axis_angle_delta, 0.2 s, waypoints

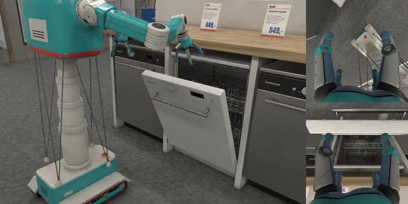R 482 -470 916, 46 0 -89, 63 71 33, 126, tips 0 -73 123, 72 0 123, 0 72 123, -72 0 123. L 351 -53 892, 0 0 -100, 0 -100 0, 126, tips 0 73 123, 73 0 123, 0 -73 123, -73 0 123. Camera -708 -1345 1222, 67 65 -37, 69 -72 0

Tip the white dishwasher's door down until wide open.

right position: 0.0 0.0 -1.5; index: 0.0 0.0 0.0; ring: 0.0 0.0 0.0
left position: -0.1 0.0 -1.5
